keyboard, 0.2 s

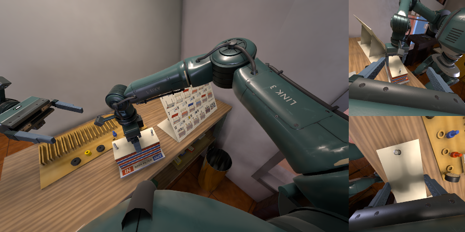R -159 395 288, -1 100 1, -47 -1 88, 87. L -322 245 242, 96 29 -3, -3 2 -100, 110. Base. Camera 504, 0 67 74, 100 0 0

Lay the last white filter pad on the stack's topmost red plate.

R> f2 z17
